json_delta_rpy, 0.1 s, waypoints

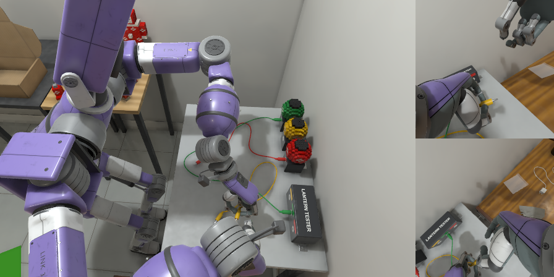R 508 -252 201, 9 73 -68, 30 -67 -68, 9, tips 18 29 106, 18 64 107, 7 43 74, -10 40 66. L 482 -166 90, -10 -33 -94, -98 22 3, 1, tips 18 -35 106, 19 -57 108, 7 -45 63, -10 -43 55. Base. Camera 430 -422 823, -6 58 -81, 100 8 -2

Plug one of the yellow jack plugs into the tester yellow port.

{"right": {"position": {"x": 0.1, "y": -0.1, "z": -0.3}, "rotation": {"roll": 0.2, "pitch": 0.0, "yaw": 0.1}, "thumb": {"thumb_x": 0.0, "thumb_y": 0.1, "thumb_z": 0.0}, "index": {"index_x": -0.5, "index_y": 0.1, "index_z": 0.8}, "middle": {"middle_x": 0.0, "middle_y": 0.0, "middle_z": 0.1}, "ring": {"ring_x": 0.0, "ring_y": 0.0, "ring_z": 0.1}}, "left": {"position": {"x": 21.1, "y": 21.8, "z": -4.7}, "rotation": {"roll": 1.1, "pitch": 2.7, "yaw": 27.6}, "grip": 0.00, "thumb": {"thumb_x": 1.1, "thumb_y": -8.6, "thumb_z": -4.1}, "index": {"index_x": 1.5, "index_y": 8.7, "index_z": -5.1}, "middle": {"middle_x": 0.0, "middle_y": 1.3, "middle_z": 1.5}, "ring": {"ring_x": 0.0, "ring_y": 1.2, "ring_z": 1.0}}, "base": {"forward": 0.6, "left": 0.6, "turn_left": 0.0}}
